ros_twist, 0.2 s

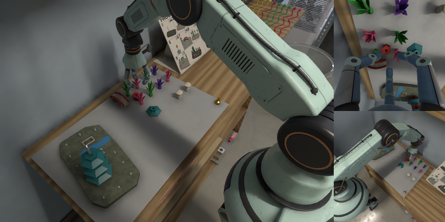R 624 -127 876, 0 1 -100, -86 51 0, 43, tips 0 -30 146, 25 15 146, -25 15 147. Base. Camera 73 374 1516, 40 -52 -75, -79 -61 0

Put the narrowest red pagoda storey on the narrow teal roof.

twist: {linear: {x: 0.000, y: -0.004, z: -0.036}, angular: {x: 0.00, y: 0.00, z: 0.00}}
gripper: {position: 0.043}
thumb: {thumb_x: 0.000, thumb_y: 0.000, thumb_z: 0.000}
index: {index_x: 0.000, index_y: 0.000, index_z: 0.000}
middle: {middle_x: 0.000, middle_y: 0.000, middle_z: 0.000}
cmd_vel: {linear: {x: 0.000, y: 0.000}, angular: {z: 0.00}}
